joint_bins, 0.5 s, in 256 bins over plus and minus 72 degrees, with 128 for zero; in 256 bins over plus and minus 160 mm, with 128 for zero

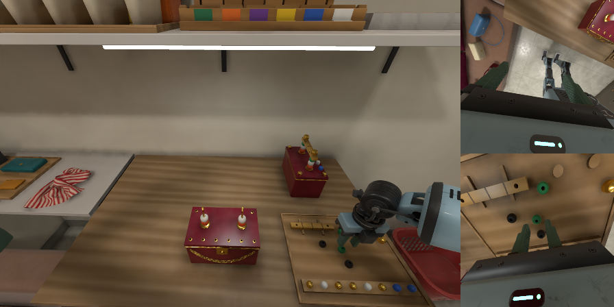R joints 78 73 -85 109 -105 72 -134, 393 -409 844, 0 0 -100, -15 -99 0, 31. L joints 133 69 -75 130 -56 112 -111, 289 301 1205, 0 0 -100, 0 -100 0, 110. Torso joints 474. Base. Head -7 37. Camera 153 -10 1409, 79 -10 -60, -12 -99 0

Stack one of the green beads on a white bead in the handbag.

124 126 127 125 125 124 129 71 128 128 128 128 128 128 128 255 128 128 128 128 128 128
